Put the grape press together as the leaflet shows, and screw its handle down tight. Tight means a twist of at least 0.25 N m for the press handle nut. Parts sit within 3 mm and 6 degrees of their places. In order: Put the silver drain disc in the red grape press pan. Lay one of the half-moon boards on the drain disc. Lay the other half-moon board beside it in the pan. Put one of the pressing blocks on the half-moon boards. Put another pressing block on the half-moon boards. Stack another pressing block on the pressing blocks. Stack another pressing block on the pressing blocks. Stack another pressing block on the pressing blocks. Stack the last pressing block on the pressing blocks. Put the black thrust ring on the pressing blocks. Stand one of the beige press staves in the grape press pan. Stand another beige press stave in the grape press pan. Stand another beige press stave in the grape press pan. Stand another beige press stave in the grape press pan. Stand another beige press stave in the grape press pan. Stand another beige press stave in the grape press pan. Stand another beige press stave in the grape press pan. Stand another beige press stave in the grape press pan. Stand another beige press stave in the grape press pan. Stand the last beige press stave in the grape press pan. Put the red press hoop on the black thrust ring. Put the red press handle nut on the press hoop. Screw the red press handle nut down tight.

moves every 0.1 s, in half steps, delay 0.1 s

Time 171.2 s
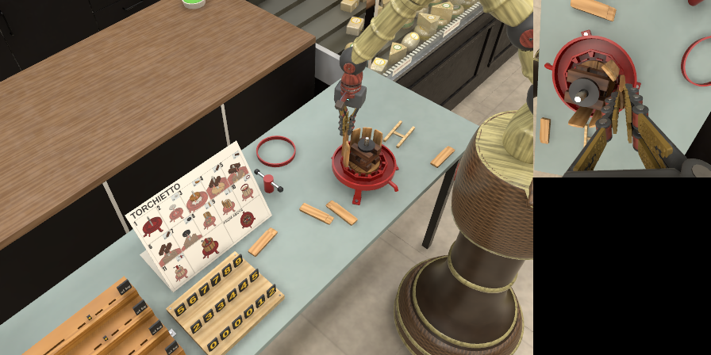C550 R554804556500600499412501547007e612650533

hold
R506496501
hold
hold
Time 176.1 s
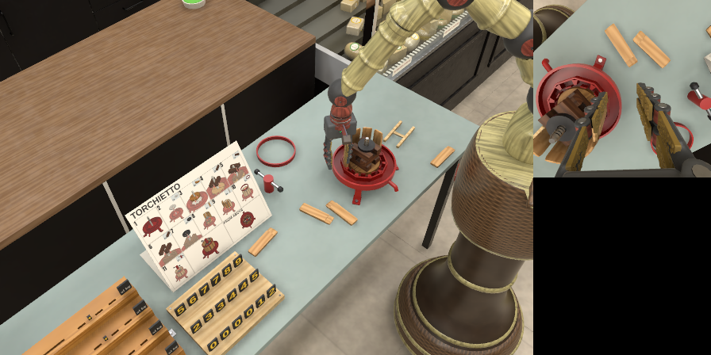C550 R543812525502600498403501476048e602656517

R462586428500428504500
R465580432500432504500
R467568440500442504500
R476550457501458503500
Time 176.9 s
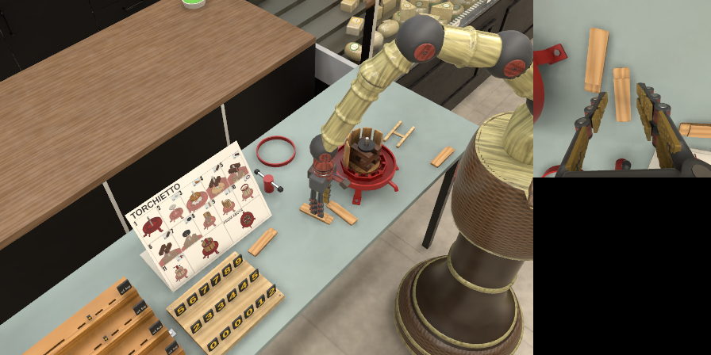C550 R530839503501600501445501416048e585679503

R503498502
R502502501
R502516501
R501530503
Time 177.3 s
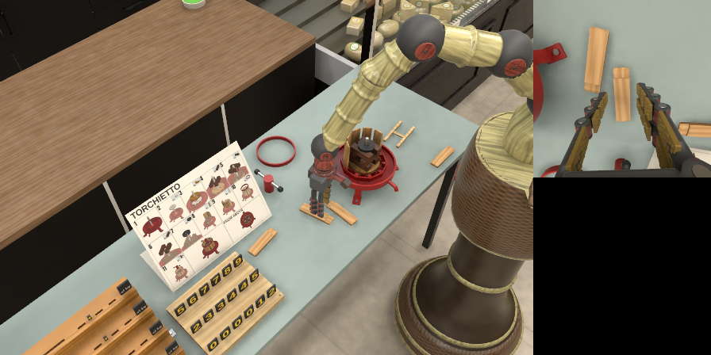C550 R530839503500600500445500416048e585679504

R503538504
R501534503500500500473
R503528502
R502520501
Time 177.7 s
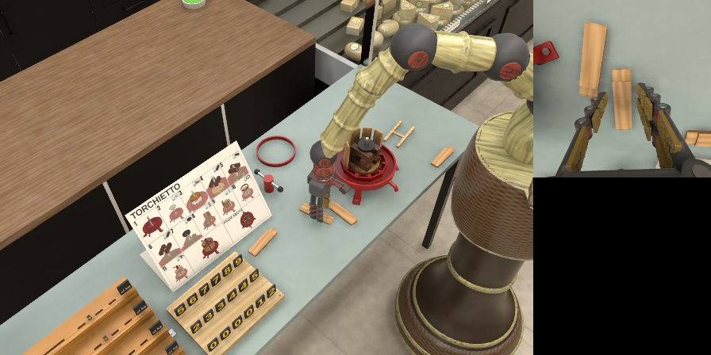C550 R530847503501600500445500416048e582686504

R503510499
hold
hold
R503496502
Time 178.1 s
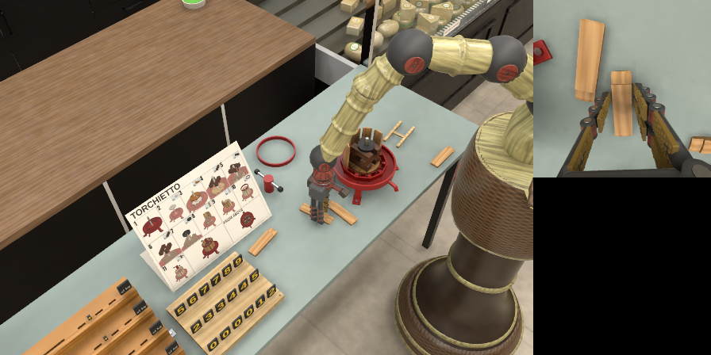C550 R530850503500600500445500416034e581688504

hold
hold
R505472503498496499500
R511448504495488493500
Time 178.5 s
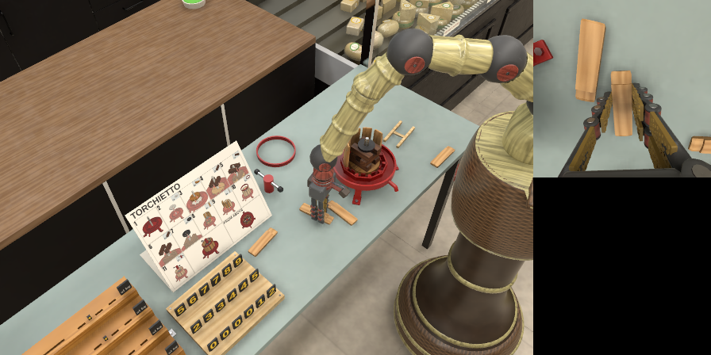C550 R530850503501600500446500416031e581687504

R524436511489468478500
R539440517485450462500
R545440523483440452500
R548442525488436448500
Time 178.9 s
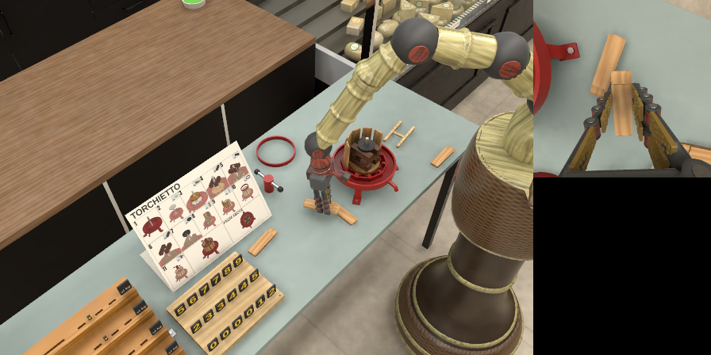C550 R534839505515599495465501406031e582683507

R553442525496436445500
R554440526503436445500
R554438526510436446500
R552438527516436447500
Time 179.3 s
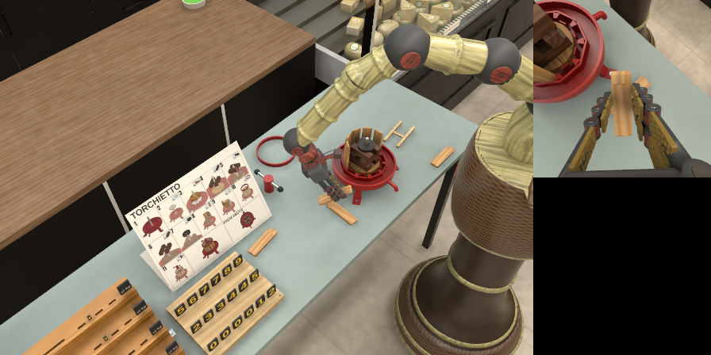C550 R544827510552585506511500401031e579688506

R549442527521436450500
R546446528527434451500
R543454529532434456500
R542462528538434461500
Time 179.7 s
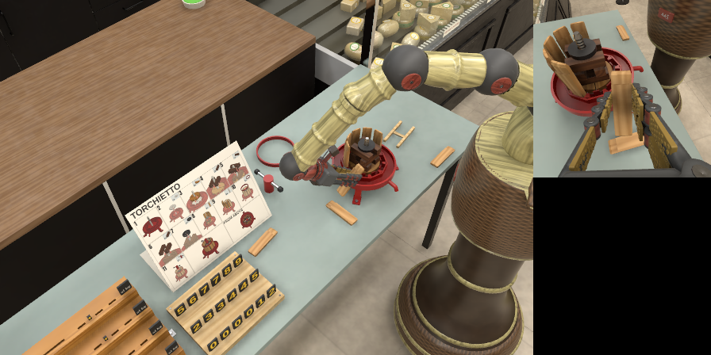C550 R554815516567560544555500416031e577694493

R539476529542434466500
R535490527544434470500
R532506525543438476500
R528516523541444484500
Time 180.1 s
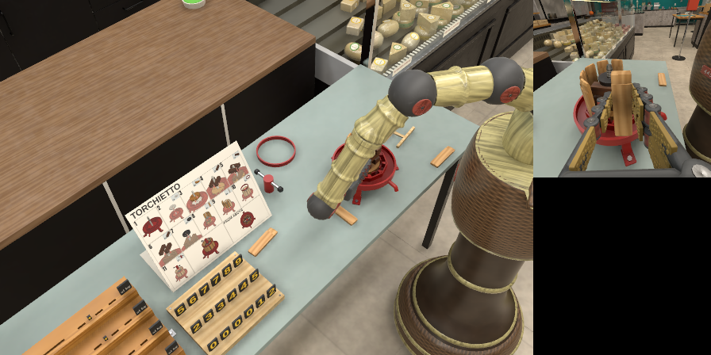C550 R562810522547526584587500451031e579700477

R522520519531458490500
R516518513521472496500
R508510507510486499500
R505502503503494499500
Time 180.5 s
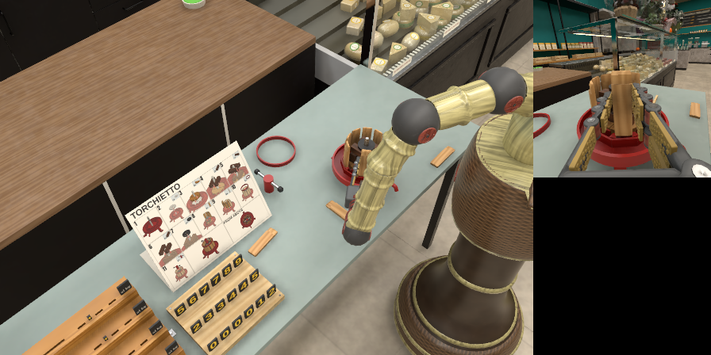C550 R566814525520501598598500480031e580712468

R502496501
hold
hold
R505498507
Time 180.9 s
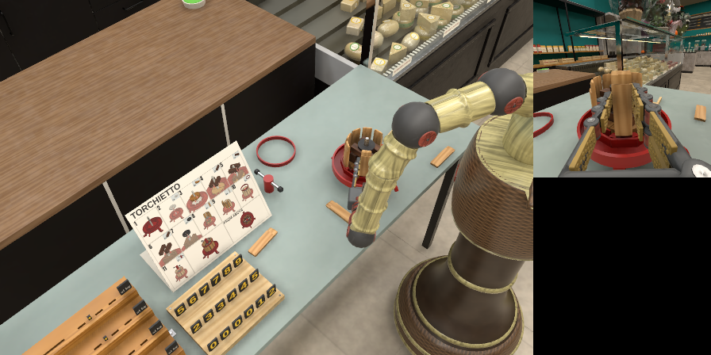C550 R566815526517500599599500483031e581713467

R505498512
R504502509
R503506504
R503512502
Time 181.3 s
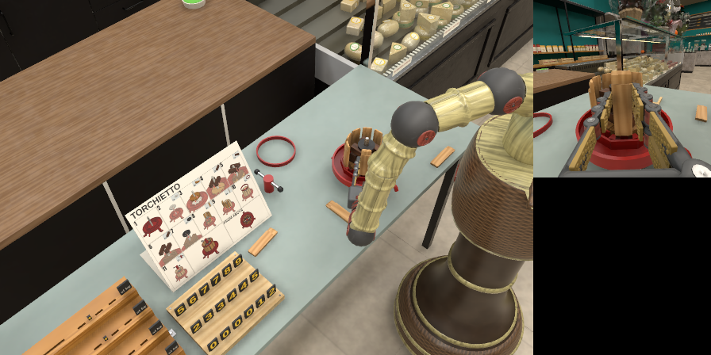C550 R567816527517500599599500483031e580713468

R504514500
R504508500
hold
hold
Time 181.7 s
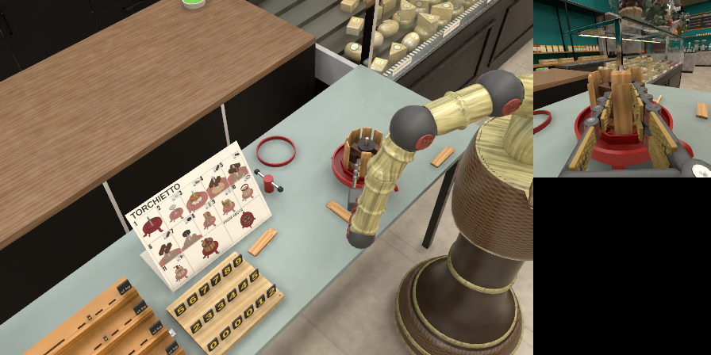C550 R567818527517500599599500483031e580716468

R503510502
R503522502500500500513
R502516501
hold
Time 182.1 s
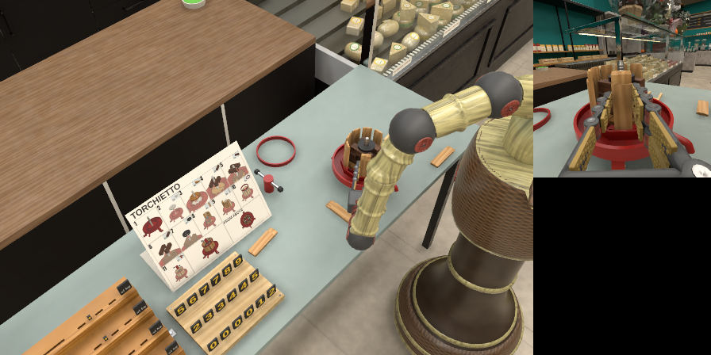C550 R567821527517500599599500483031e580719468

hold
hold
hold
hold
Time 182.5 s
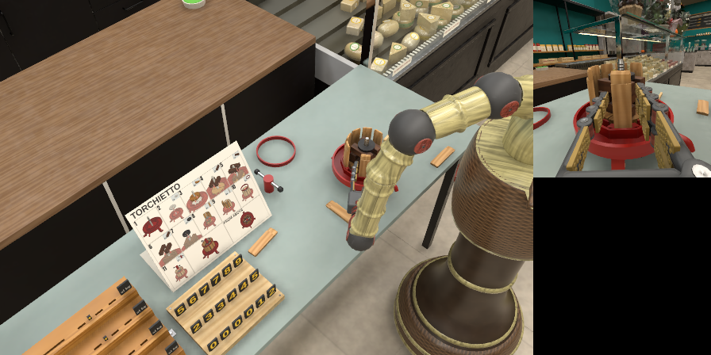C550 R567821527517500599599500483044e579720468

hold
hold
hold
hold
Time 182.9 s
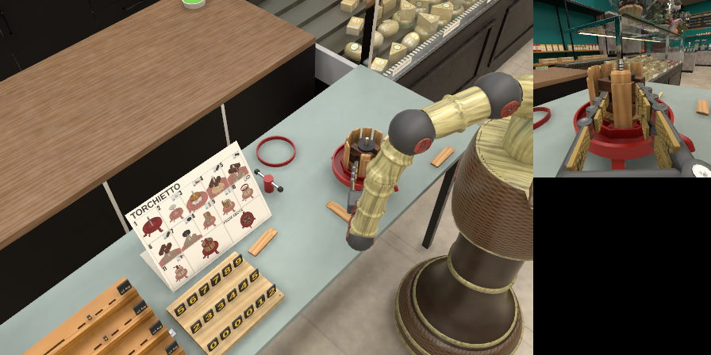C550 R567821527517500599599500483044e579720468

hold
hold
hold
hold
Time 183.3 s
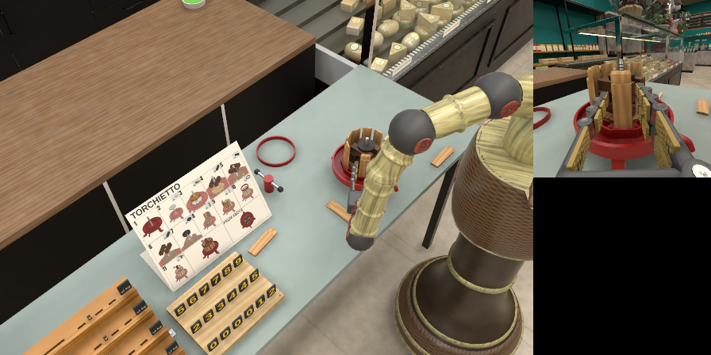C550 R567821527517500599599500483044e579720468

hold
hold
hold
R499498477
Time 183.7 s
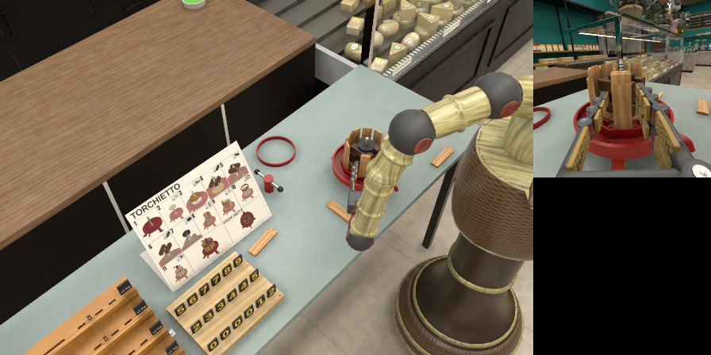C550 R567821527517500599599500483044e579720468

R491498454497500501504
R461504446482504504500
R429512451464510507500
R406518454450516511500
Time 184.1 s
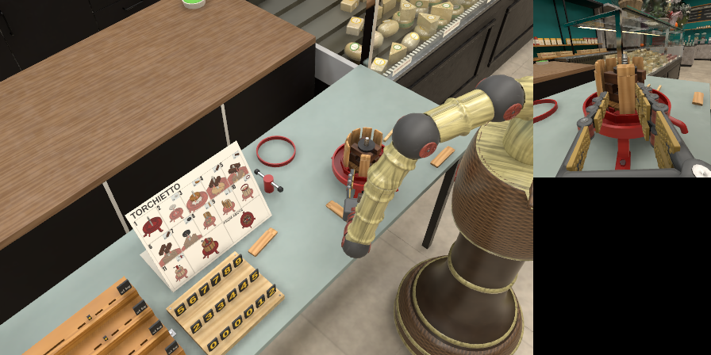C550 R561823518519509598598500481044e581719464

R396520456442518513500
R393520454440520517500
R394518452439520519500
R396520449440518521500
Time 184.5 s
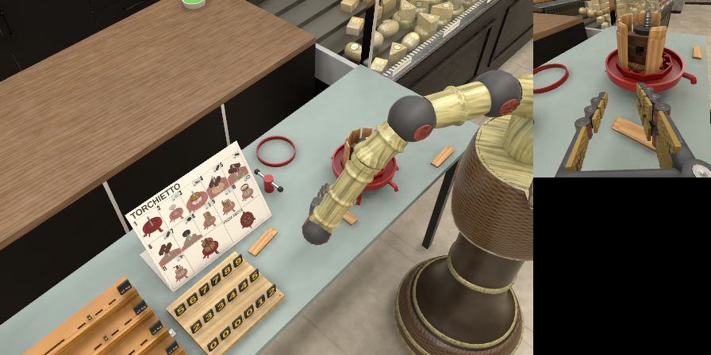C550 R538828508529548583595500467048e578710469

R394518448441518524500
R394518448441520527500
R391518448442520530500
R390518450443520532500
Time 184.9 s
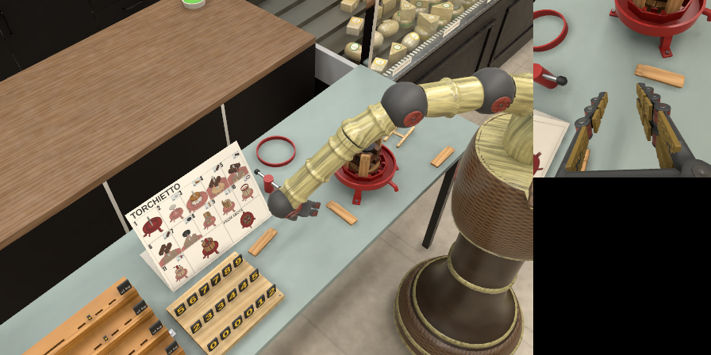C550 R514833496527582551589500454048e575707479

R394518452443520532500
R401514456449518533500
R416512462456516530500
R439508470466512524500
